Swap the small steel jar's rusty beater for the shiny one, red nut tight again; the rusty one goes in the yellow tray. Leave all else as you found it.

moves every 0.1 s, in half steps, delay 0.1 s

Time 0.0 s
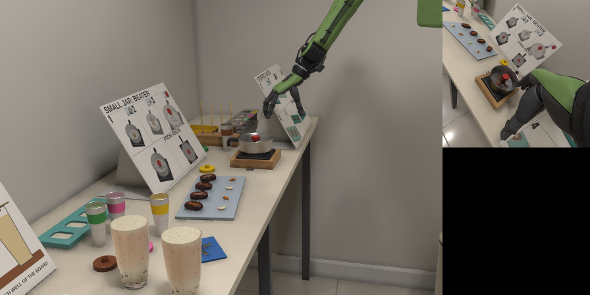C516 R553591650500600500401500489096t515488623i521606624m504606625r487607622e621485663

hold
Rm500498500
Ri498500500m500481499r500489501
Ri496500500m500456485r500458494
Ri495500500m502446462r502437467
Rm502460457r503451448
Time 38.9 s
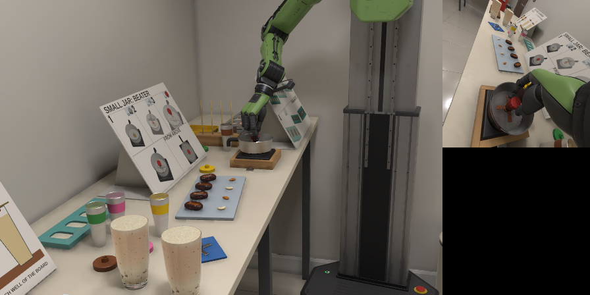C516 R527605635500600500427500431003t499534624i530560625m506544570r490541562e553528720

Rt509492500i492508500
Rt515492500i485508500
Rt516494500i486505500
Rt510501499i492498499
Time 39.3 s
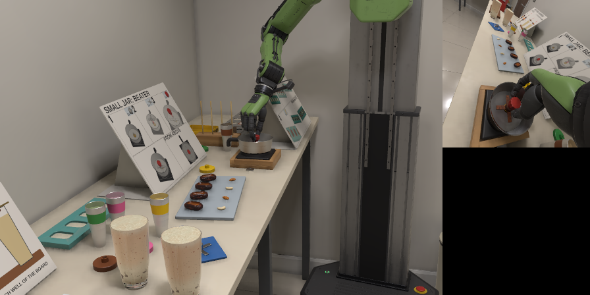C516 R527605635500600500427500431015t507527625i523569625m506544570r490541562e553528720

Rt504511498i498489498
Rt501518496i501482496
Rt497516496i502482496
Ri503483496
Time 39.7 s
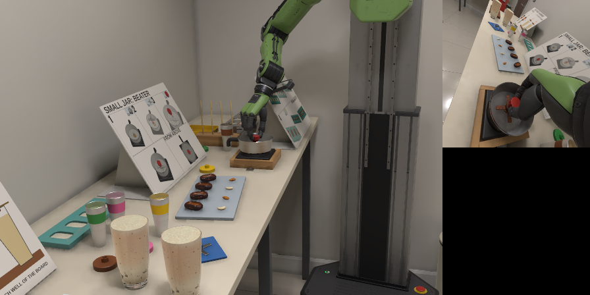C516 R527605635500600500427500431011t516529624i515567625m506544570r490541562e553528720

Rt497516495i504483495
Rt497517495
Rt497518495i504482494
Rt497519496i504482495
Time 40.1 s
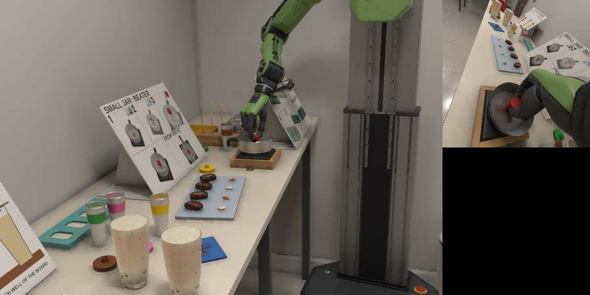C516 R527605635500600500427500431011t513529624i517566625m506544570r490541562e553528720

Rt498520496i503482495
Rt500521496i501482495
Rt503521496i499482494
Rt507516498i499486496
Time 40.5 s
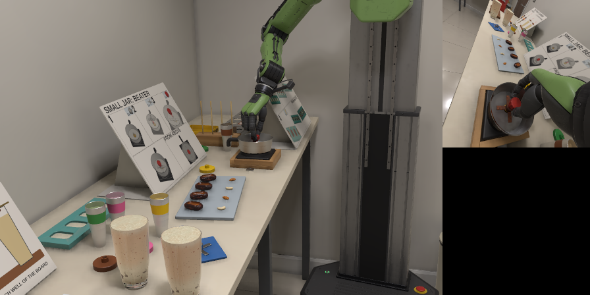C516 R527604635500600500427500431006t504532624i525562626m506544570r490541562e553528720

Rt504510499i499492497
Rt497502500i502500500
Rt495499500i504503500
Rt498496499i501506500
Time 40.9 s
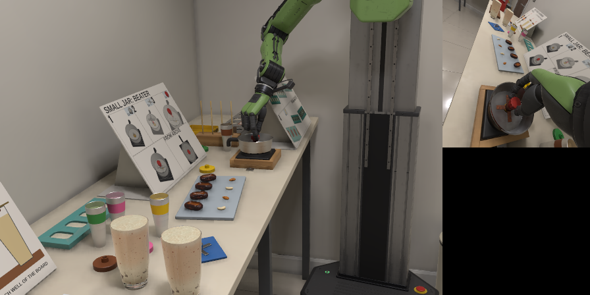C516 R527604635500600500427500431003t501534625i530559625m506544570r490541562e553528720

Rt506493499i495508500
Rt513491500i488508500
Rt514493500i486506500
Rt498501500i501499500
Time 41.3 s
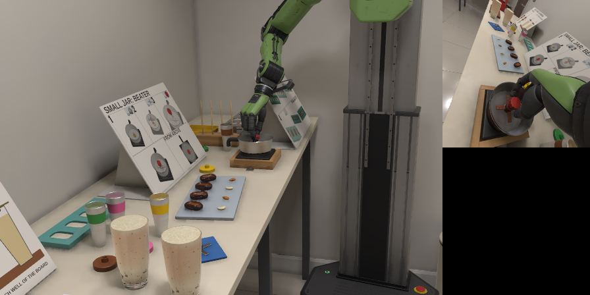C516 R527605635500600500427500431013t505528624i526568625m506544570r490541562e553528720

Rt502499500i497500500m500499503r500499502
Rt505498500i495500500m500499504r500499504
Rt507503500i492503500
Rt504506500i497498500
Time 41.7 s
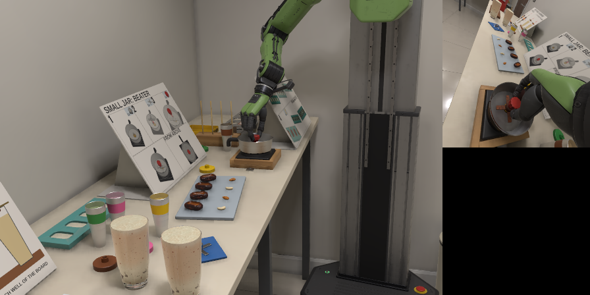C516 R527605635500600500427500431016t511525624i518569625m506543573r490540564e553528720

Ri499496500
Rt501500500i500495500
Rt500502499i500499499
Rt501508498i501494498m500500499r500500499
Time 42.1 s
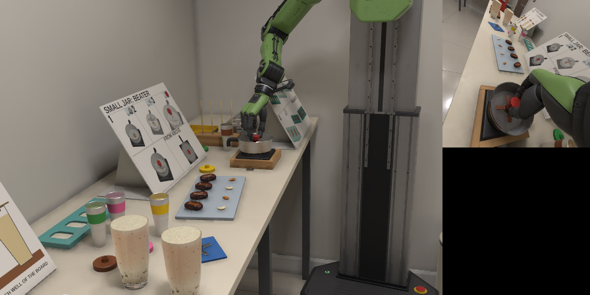C516 R527605635500600500427500431013t515528625i515568625m507543574r490540566e553528720

Rt501514496i501489497m500500497r500500497
Rt502516496i502486497
Rm500500497r500500497
Rt501514496m500500497r500500497
Rm500500497
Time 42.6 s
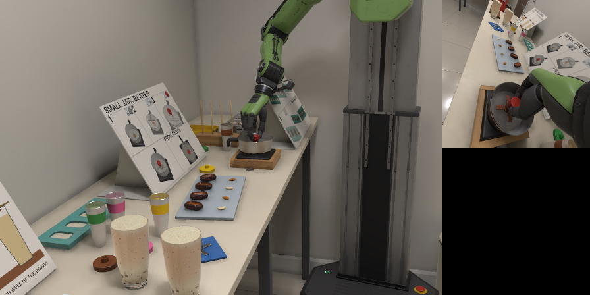C516 R527605635500600500427500431011t515530624i515567625m507543571r490540563e553528720

Rm500500497r500500497
hold
Rm500500497r500501497
hold
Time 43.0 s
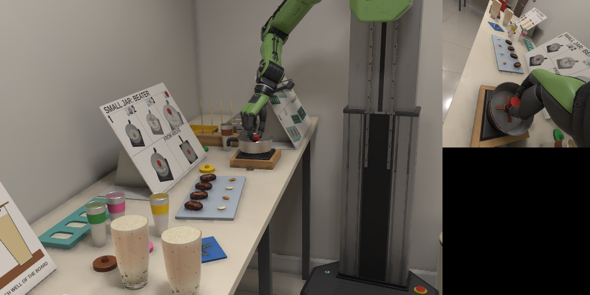C516 R527605635500600500427500431011t515530624i516567625m507544567r490540559e553528720

Rm500500497r500501498
hold
hold
Rm500501499r500501499
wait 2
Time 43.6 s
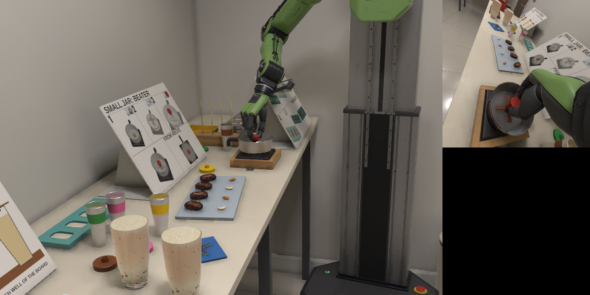C516 R527605635500600500427500431011t515530624i516567625m507544563r490542556e553528720

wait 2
Rt501512497i501489497m500500501r500500501
Rt500498500i500502500m500500502r500499502
Rt500495500i500505500m500500503
Rr500499502
Rt501498500i499503500m500500502r500500502
Rt502499500m500500502r500500502
